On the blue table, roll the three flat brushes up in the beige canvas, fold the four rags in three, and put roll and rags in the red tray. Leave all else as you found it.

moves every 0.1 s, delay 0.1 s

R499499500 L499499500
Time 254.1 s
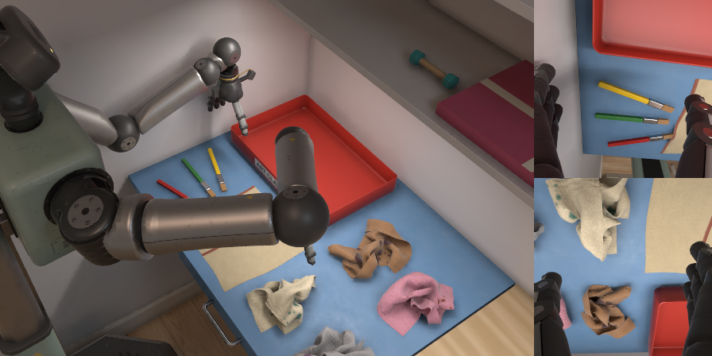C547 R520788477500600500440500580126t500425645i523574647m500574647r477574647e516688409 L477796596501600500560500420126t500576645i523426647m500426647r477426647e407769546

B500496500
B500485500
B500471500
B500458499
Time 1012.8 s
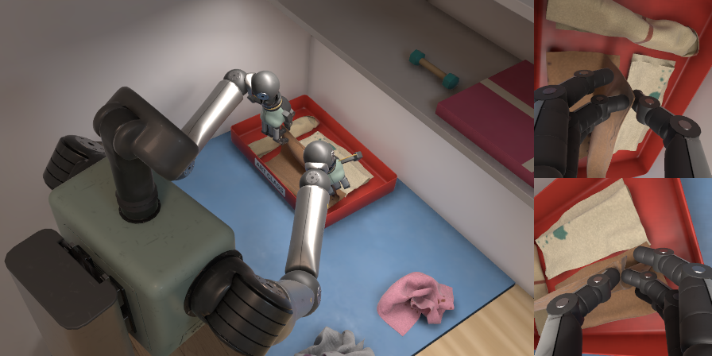C547 R552806547528581551535541416000t500488646i523519646m500506645r477520646e521777429 L518801588526592530561460569000t500513646i523482647m500499638r477480646e445766517

R508502504505504498500e500500501 L507502504504497496500
R509506504505504498500 L508505504504498496500
R509508505505503499500 L508507504504498496500
R509507505505503499500 L508508504504498497500
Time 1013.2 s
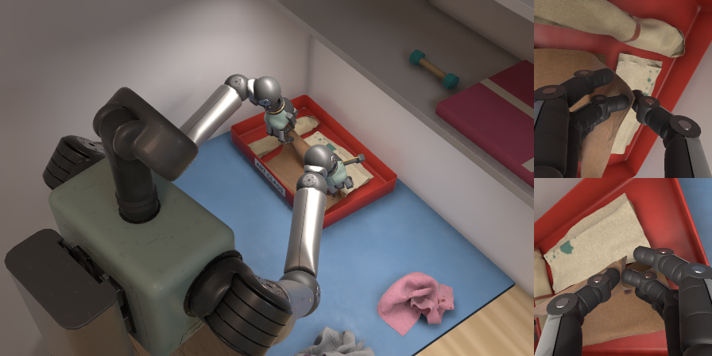C547 R555808550533577555531546417000t500488646i523519646m500506645r477520646e521778429 L522804591530588536556453568000t500513646i523482647m500499638r477480646e440767518

R508507504505503499500 L508508504503498498500
R508506503504502499500 L507508504503499498500
R508506503503501499500 L507507504502500498500
R508505504503501499500 L507507504501500499500
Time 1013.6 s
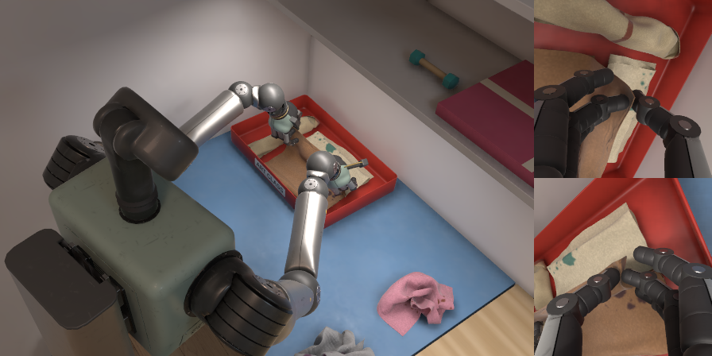C547 R559812553535573558529550419000t500488646i523519646m500506645r477520646e521777429 L526808593532586540554449567000t500513646i523482647m500499638r477480646e437767520

R508506504503501499500 L507506504502500499500
R506505503502500499500 L505505503
R504503501501500499500 L503503501501500499500
L502501500
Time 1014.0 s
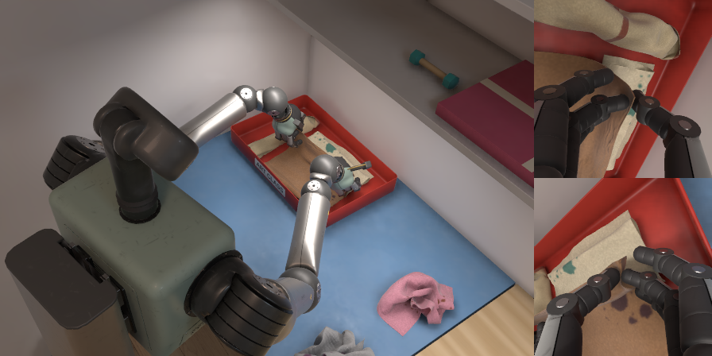C547 R562814555537571560529552420000t500488646i523519646m500506645r477520646e521776431 L528811595533585541553447566000t500513646i523482647m500499638r477480646e438765521

hold
R500499499
hold
hold
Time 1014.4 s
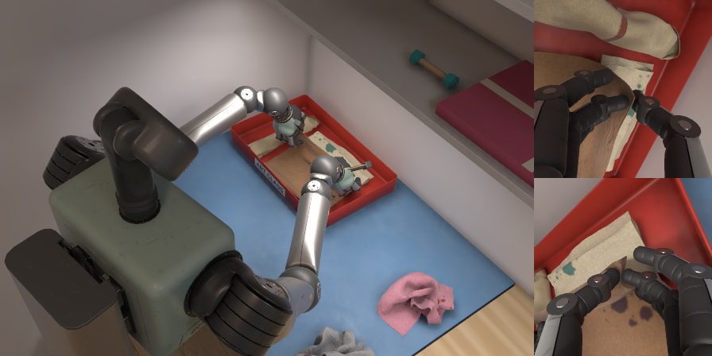C547 R562814555537571560530552420000t500488646i523519646m500506645r477520646e521776431 L529811596533585541553447566000t500513646i523482647m500499638r477480646e438765521

R500499498
hold
hold
L500499499
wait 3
R499499497 L498499497
R497500496498499501500 L497501496499501501500
R495502495497498501500 L494503495498501502500
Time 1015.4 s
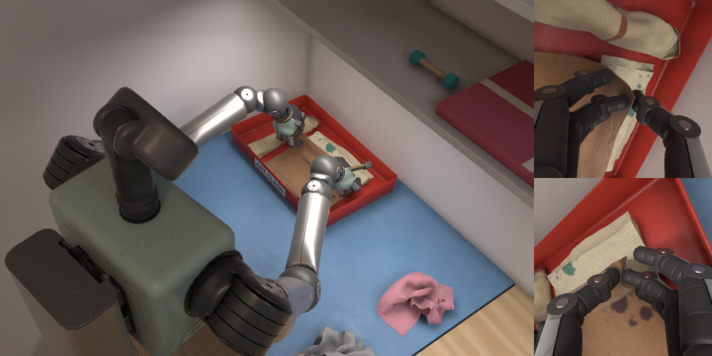C547 R562814555537571560530552420000t500488646i523519646m500506645r477520646e521776431 L528812595533585541553447566000t500513646i523482647m500499638r477480646e438765521

R494502495496498501500 L493504495498502502500
R494502494496498501500 L493505494497502502500
R494501494496498501500 L493504494497502503500
R494502494495497502500 L493504494496502504500
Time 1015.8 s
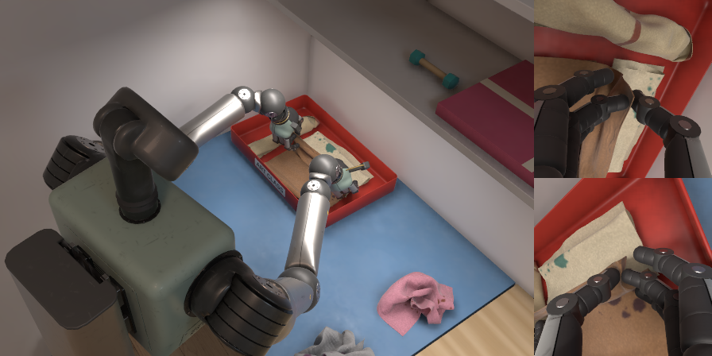C547 R559816553534575557531548418000t500488646i523519646m500506645r477520646e520777430 L525814593531588537556452567000t500513646i523482647m500499638r477480646e438766521

R494502494494496502500 L493505494496502505500
R494502494494496502500 L494505494495503505500
R493502494494496502500 L493505494494503505500
R493502494494496502500 L493504494494503505500
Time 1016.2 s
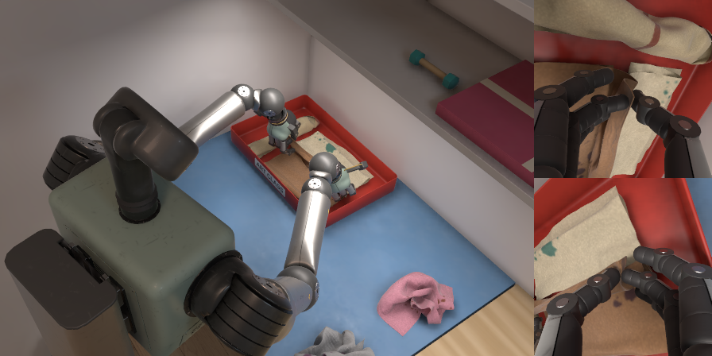C547 R556817551529581551535541416000t500488646i523519646m500506645r477520646e520776432 L522817591526592529562461568000t500513646i523482647m500499638r477480646e441763521

R493503494494496502500 L493505494495503505500
R494503494494496502500 L494505495495503506500
R494502495495497502500 L494505495495503506500
R494501495495497502500 L495503494495503505500
